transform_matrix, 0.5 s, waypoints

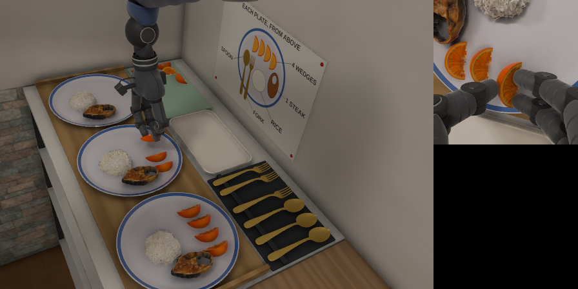R 653 -354 66, -7 -20 -98, 35 91 -21, 15, tips 0 -19 177, 15 18 178, -15 18 178. Base. Camera -2 -874 771, 67 34 -66, 54 -84 12
matrix: -0.933 0.354 -0.069 0.653 0.360 0.912 -0.195 -0.354 -0.007 -0.207 -0.978 0.066; gripper: 0.015; thumb: 0.000 -0.019 0.177; index: 0.015 0.018 0.178; middle: -0.015 0.018 0.178
base: 0.000 0.000 0.000

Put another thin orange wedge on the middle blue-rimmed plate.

matrix: -0.897 0.433 -0.092 0.644 0.443 0.876 -0.190 -0.360 -0.002 -0.211 -0.977 0.039; gripper: 0.002; thumb: 0.000 -0.015 0.175; index: 0.015 0.014 0.177; middle: -0.015 0.014 0.177
